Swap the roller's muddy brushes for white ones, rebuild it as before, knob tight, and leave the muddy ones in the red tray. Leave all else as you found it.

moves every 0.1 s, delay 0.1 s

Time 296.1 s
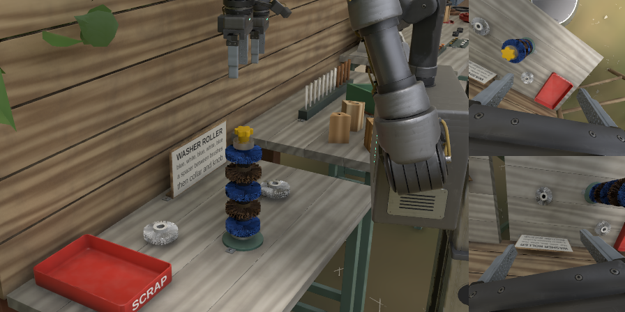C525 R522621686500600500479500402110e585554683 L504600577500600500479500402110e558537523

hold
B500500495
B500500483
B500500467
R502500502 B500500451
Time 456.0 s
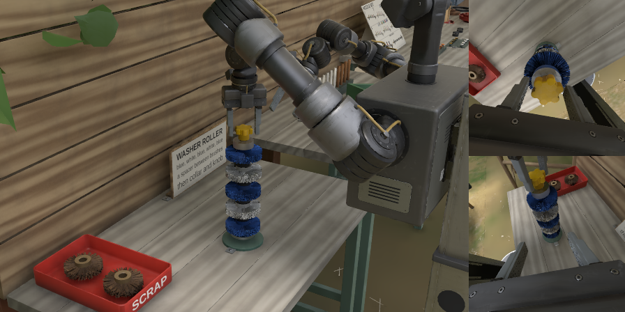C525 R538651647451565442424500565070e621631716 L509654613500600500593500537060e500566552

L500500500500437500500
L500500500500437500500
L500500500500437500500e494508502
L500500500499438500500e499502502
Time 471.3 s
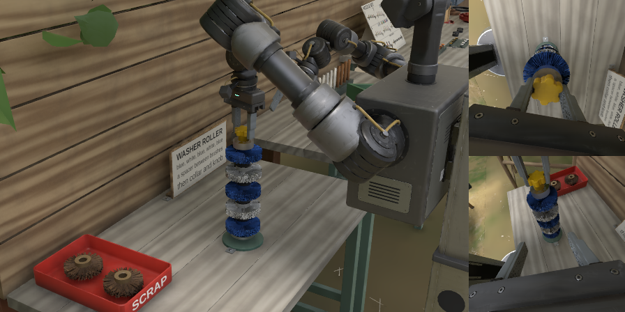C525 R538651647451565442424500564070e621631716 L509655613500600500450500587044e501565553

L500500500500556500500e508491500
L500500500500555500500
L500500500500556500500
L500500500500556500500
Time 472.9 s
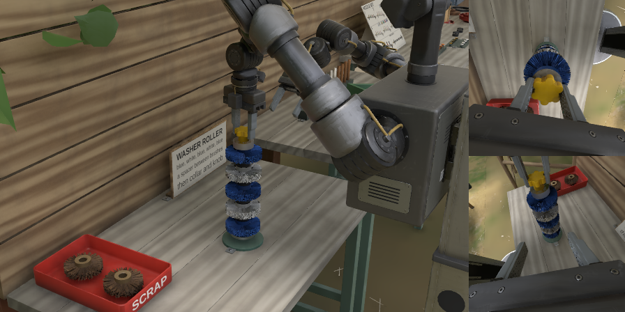C525 R538651647451565442424500565070e621631716 L509655613500600500558500419044e511556553

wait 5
L500498500
hold
hold
L500498500500524500500e495502499
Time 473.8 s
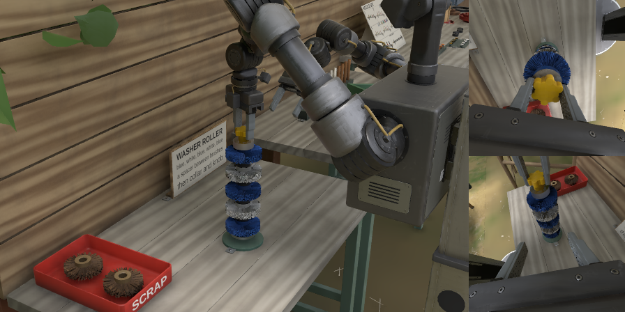C525 R538651647451565442424500565070e621631716 L509655613500600500554500416044e511556553

L500498500500542500500
L500498500500536500500
L500498500500516500500
hold
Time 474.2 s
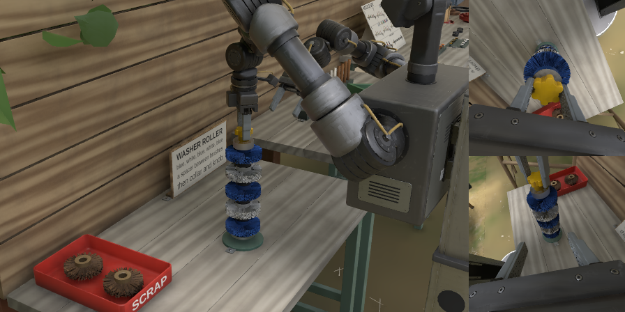C525 R538651647451565442424500564070e621631716 L509655613500600500518500402044e510557553

hold
L500498500500525500500
L500498500500544500500
L500498500500536500500
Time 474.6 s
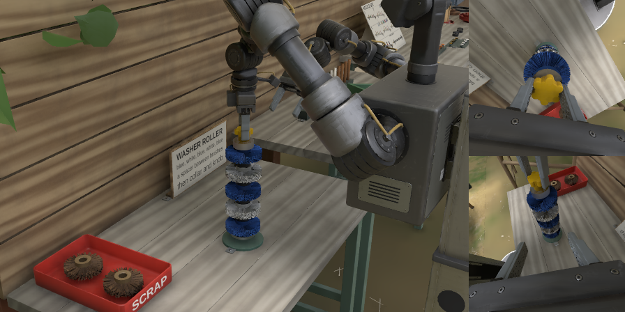C525 R538651647451565442424500565070e621631716 L509655613500600500491500400044e511556554

L500498500500517500500
hold
hold
hold
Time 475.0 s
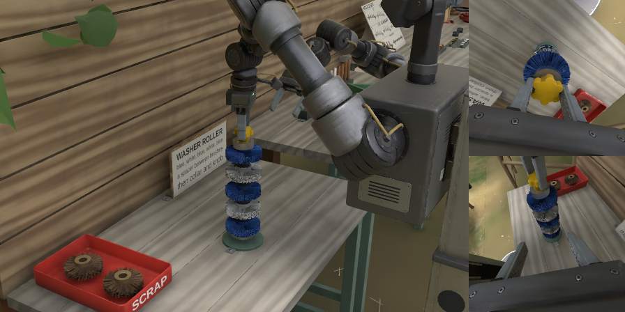C525 R538651647451565442424500565070e621631716 L509655613500600499479500402045e512555554

L500498500501503500523
hold
hold
L500500499500502500500
hold
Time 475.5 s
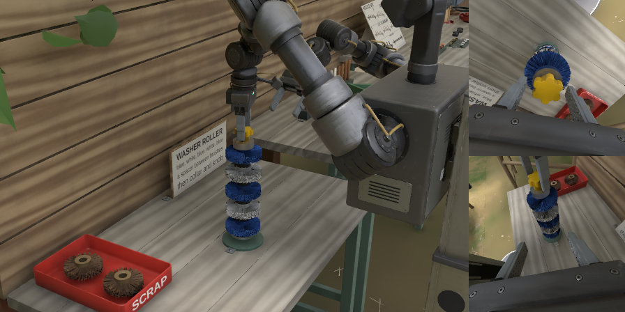C525 R538651647451565442424500565070e621631716 L509654613500600500477500403068e512555553

hold
L501493500
L501480499
L500466499
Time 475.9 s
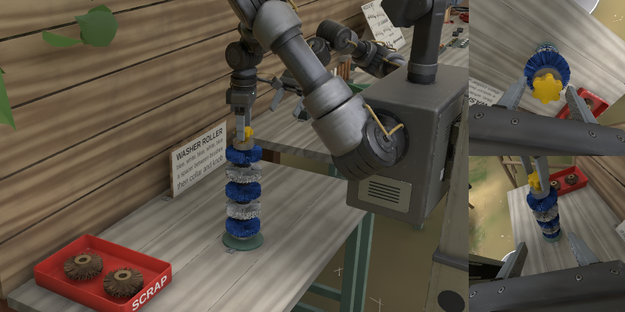C525 R538651647451565442424500565070e621631716 L509653613500600500476500403068e513553552

L500458499
L500457500
L501463500
L500475500
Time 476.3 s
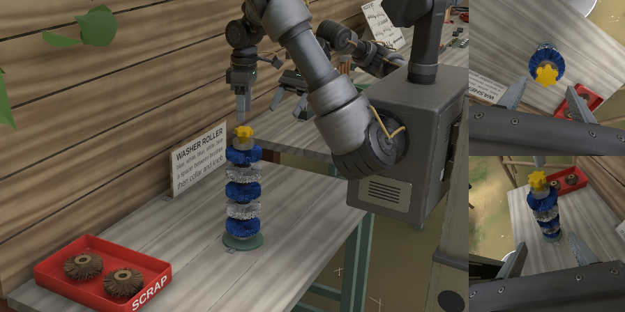C525 R538651647451565442424500564070e621631716 L509637613500600501476501403068e520547548

L500488500
hold
hold
hold
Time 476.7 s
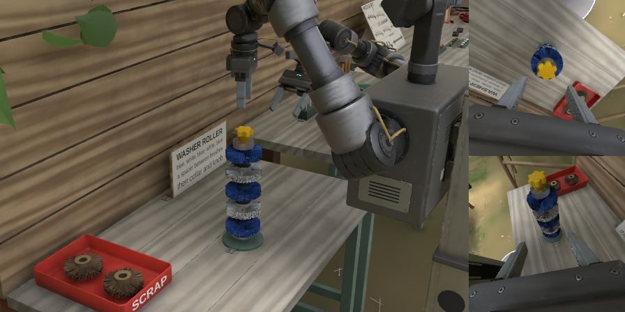C525 R538651647451565442424500565070e621631716 L509632613500600500476500403068e521546547

L500500500
hold
L500501500
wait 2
L500500500
hold
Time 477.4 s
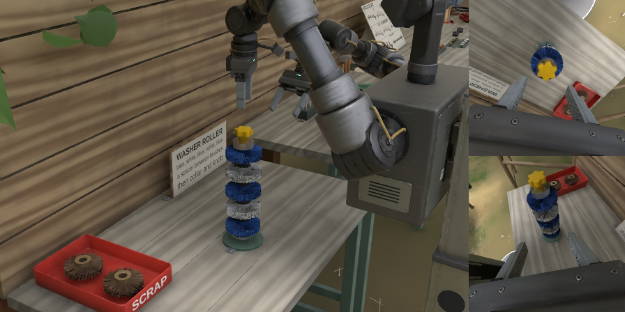C525 R538651647451565442424500565070e621631716 L509632613500600500476500403068e521546547

hold
hold
hold
hold
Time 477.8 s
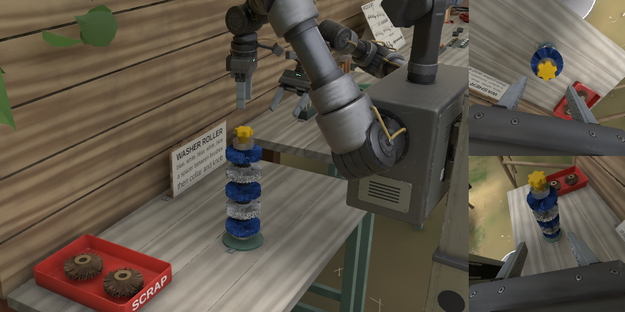C525 R538651647451565442424500565070e621631716 L509632613500600500476500403068e521546547

hold
hold
hold
hold
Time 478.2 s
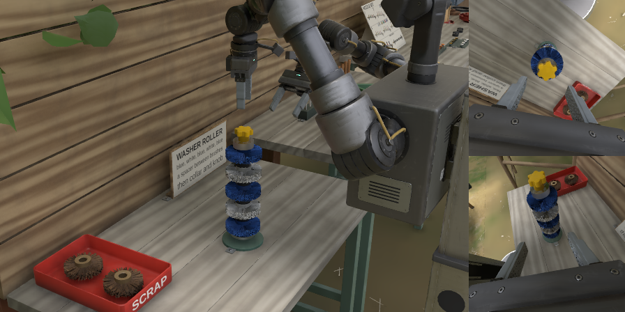C525 R538651647451565442424500565070e621631716 L509632613500600500476500403068e521546547

done
